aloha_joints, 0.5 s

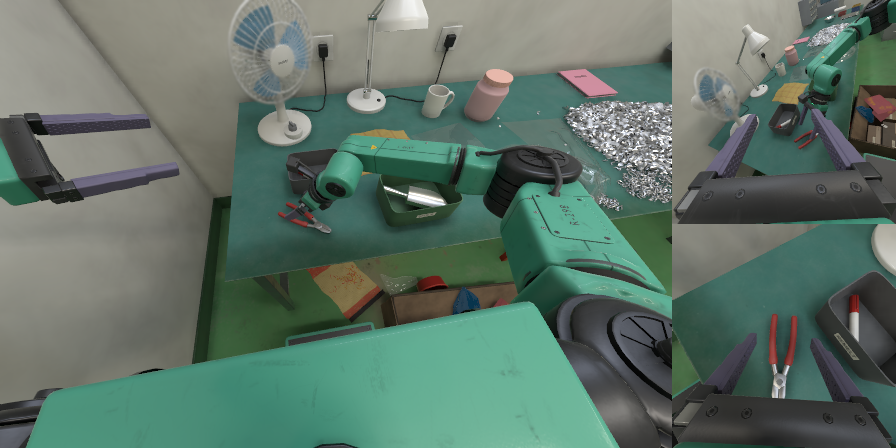R joints 75 36 -93 92 -109 44 10, 488 32 823, 36 45 -82, 78 -63 0, 80. L joints -10 58 36 118 -64 72 -57, 407 198 1121, 51 -78 -37, -86 -45 -25, 80. Torso joints 719. Camera 120 -10 1334, 49 -8 -87, -17 -99 0
[-0.173, 1.019, 0.628, 2.056, -1.112, 1.250, -0.989, 1.00, 1.301, 0.620, -1.626, 1.602, -1.905, 0.761, 0.177, 0.99, 0.719]

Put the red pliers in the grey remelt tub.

[-0.174, 1.018, 0.628, 2.055, -1.112, 1.250, -0.990, 1.00, 1.256, 0.564, -1.636, 1.513, -1.919, 0.717, 0.151, 1.00, 0.719]
